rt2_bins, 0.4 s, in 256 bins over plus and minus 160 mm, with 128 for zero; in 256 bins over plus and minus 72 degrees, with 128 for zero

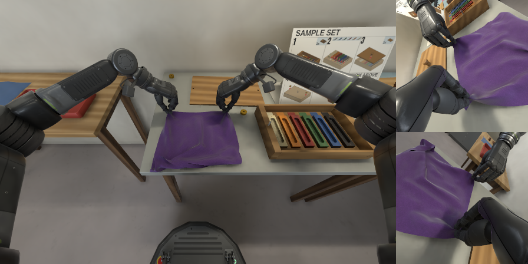R 587 -109 56, 0 1 -100, 3 100 1, 0, tips 15 38 125, 22 49 125, 4 48 126, -12 47 122, -27 49 110. L 580 112 55, 0 -1 -100, -16 99 -1, 0, tips 14 -38 125, 21 -49 125, 4 -48 126, -13 -47 122, -28 -49 109. Base. Head 0 43. Camera 164 0 469, 60 0 -80, 0 -100 0

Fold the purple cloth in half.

0 93 127 195 128 128 129 255 128 128 128 128 128 128 128 128 128 128 128 128 128 128 128 95 128 195 128 128 124 255 128 128 128 128 128 128 128 128 128 128 128 128 128 128 128 128 128 128 128 128
